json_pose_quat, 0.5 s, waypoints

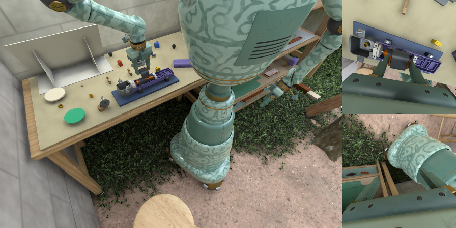R -23 -343 644, 11 44 -89, -53 78 32, 110. L 218 320 886, 0 -1 -100, 31 -95 1, 55. Base. Camera -512 427 1408, 60 -21 -77, -34 -94 -1
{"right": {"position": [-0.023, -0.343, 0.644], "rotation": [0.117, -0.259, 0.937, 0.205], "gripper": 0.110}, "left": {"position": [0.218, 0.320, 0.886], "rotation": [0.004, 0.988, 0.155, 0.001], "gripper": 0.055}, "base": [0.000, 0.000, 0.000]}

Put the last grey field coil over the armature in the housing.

{"left": {"position": [0.206, 0.336, 0.875], "rotation": [0.003, 0.994, 0.109, -0.002], "gripper": 0.047}}
